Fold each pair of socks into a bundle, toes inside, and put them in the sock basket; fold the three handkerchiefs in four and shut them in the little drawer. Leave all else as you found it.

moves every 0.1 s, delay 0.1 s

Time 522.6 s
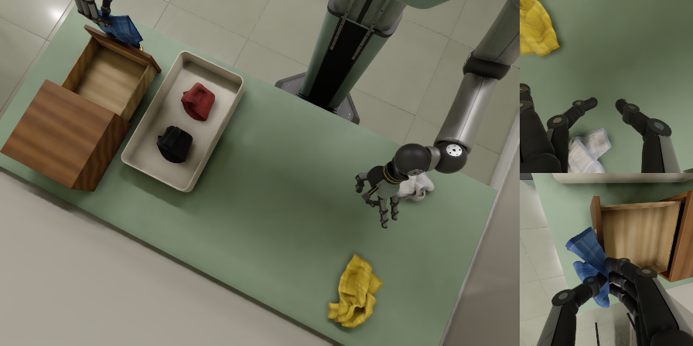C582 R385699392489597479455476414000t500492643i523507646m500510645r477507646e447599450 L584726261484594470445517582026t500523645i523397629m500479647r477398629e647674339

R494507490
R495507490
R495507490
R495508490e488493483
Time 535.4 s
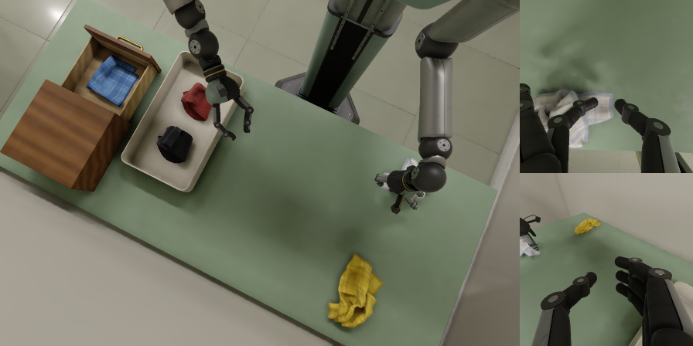C582 R488696303535541416408498460028t500477645i523521646m500522647r477521646e431612408 L608741268500600499412500547024t500522645i523397629m500480647r477398629e619677358

R510501497498501498500 L503502501501499500500
hold
hold
hold
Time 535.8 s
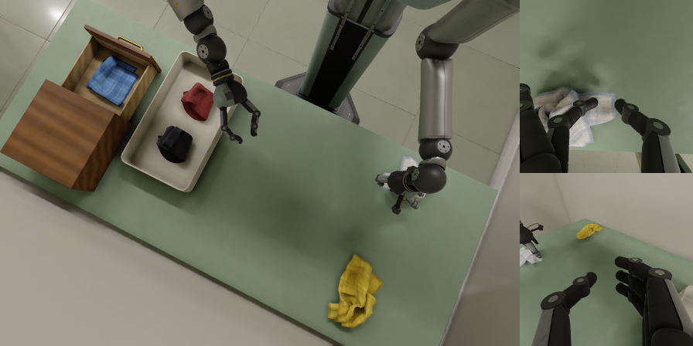C582 R492697301535538414408500462028t500477645i523521646m500522647r477521646e432617405 L609741268500600500411500546024t500522645i523397629m500480647r477398629e619677357

R501500500
hold
L502500500
hold
hold
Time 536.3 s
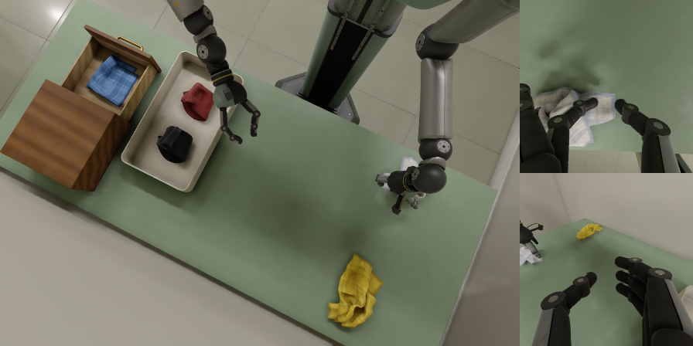C582 R492697301535538414408500462028t500477645i523521646m500522647r477521646e432617404 L609742268500600500411500546024t500522645i523397629m500480647r477398629e619677357

hold
L501502500
L502505500
L504507500499500499500
L505509500
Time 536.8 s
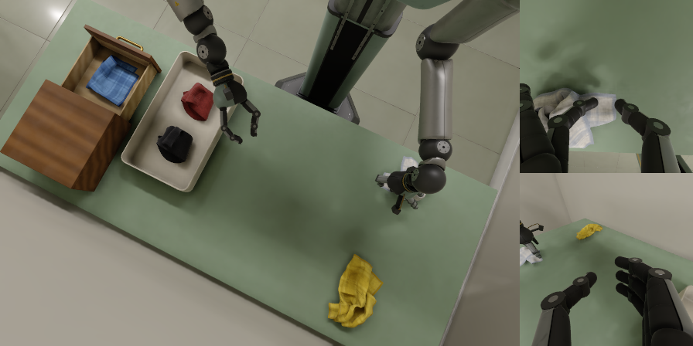C582 R492697301535538414408500462028t500477645i523521646m500522647r477521646e432617404 L609743268500600500411500546024t500522645i523397629m500480647r477398629e620677357

L504510500499500499500
L504509500
L504508500500500499500
L503505500
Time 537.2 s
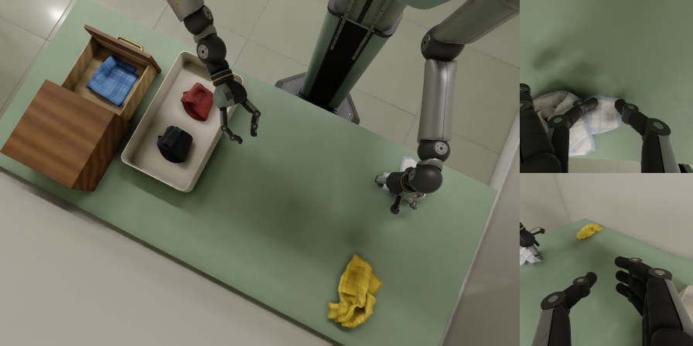C582 R492697301535538414408500462028t500477645i523521646m500522647r477521646e432617404 L611747268502600499411502546024t500522645i523397629m500480647r477398629e623677356

L501503500
hold
hold
Lt500499500m500502500
Lt500496500m500505500
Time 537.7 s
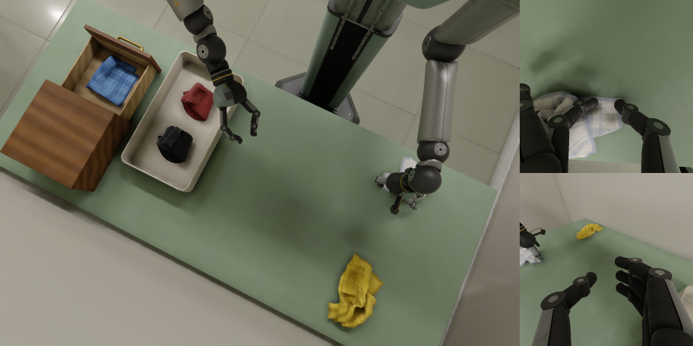C582 R492697301535538414408500462028t500477645i523521646m500522647r477521646e432617404 L611748268502600499411502546023t500521645i523397629m500480647r477398629e624677356

hold
Lm500505500
Lt500496500m500505500
Lt500496500m500505500
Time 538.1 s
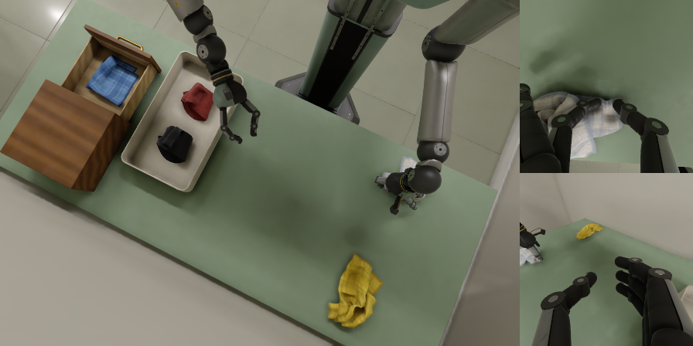C582 R492697301535538414408500462028t500477645i523521646m500522647r477521646e432617404 L611748268502600499412502547015t500518645i523397629m500485646r477398629e624677356

L502502501m500505500
Lt500496500m500505500
Lt500496500m500505500
Lm500504500
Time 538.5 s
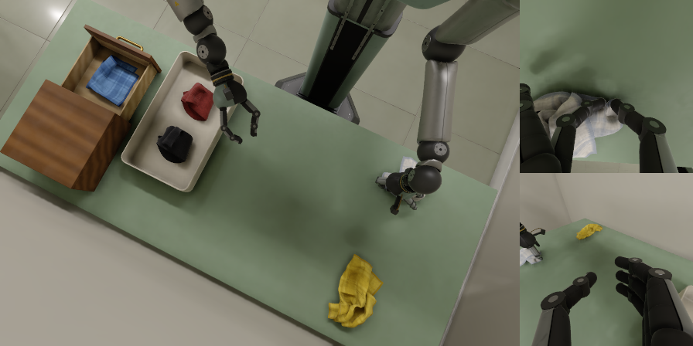C582 R492697301535538414408500462028t500477645i523521646m500522647r477521646e432617404 L611748267502600499411502546006t500515644i523397629m500491646r477398629e624677356

Lt500496500m500504500
Lt500496500m500504500
Lm500504500
Lt500496500m500505500
Lt500495500m500501500
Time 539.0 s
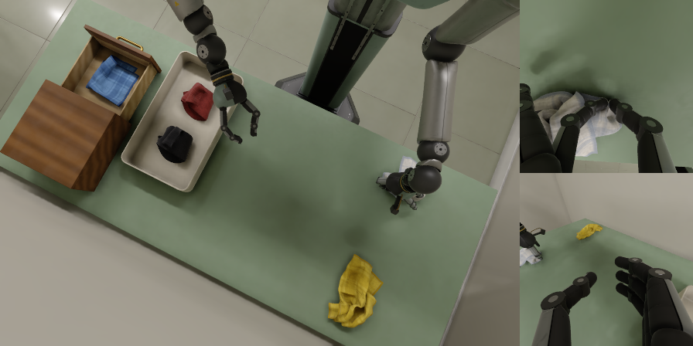C582 R492697301535538414408500462028t500477645i523521646m500522647r477521646e432617404 L611748268502600499411502546000t500513645i523397629m500495647r477398629e624677356

Lt500499499m500502499
Lt500488495i500503503m500518491r500502502
Lt500479489i500506505m500532480r500505504
Lt500472484i500506505m500540470r500506505
Li500506505r500506505
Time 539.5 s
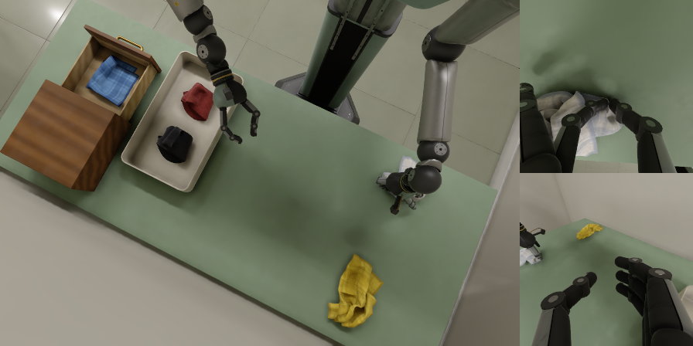C582 R492697301535538414408500462028t500477645i523521646m500522647r477521646e432617404 L611748268502600499411502546000t500512645i523401632m500496647r477401631e624677356

Li500506505r500506505
Lt500472484i500506505r500507505
Li500507505r500507504
Li500504503r500507504
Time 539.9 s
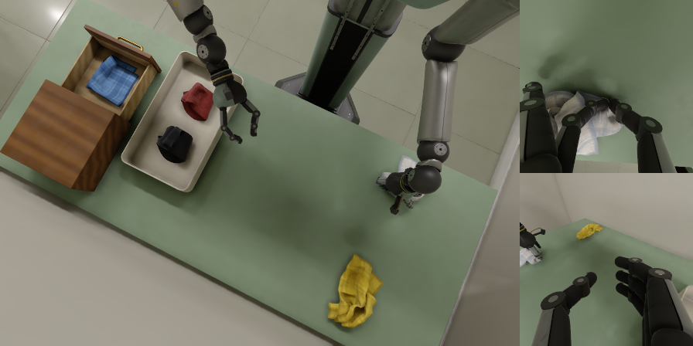C582 R492697301535538414408500462028t500477645i523521646m500522647r477521646e432617404 L611748268502600499411502546000t500512645i523408638m500496647r477408637e623677356

Lr500507504
Li500501501r500507504
Lr500507504
Lr500506503
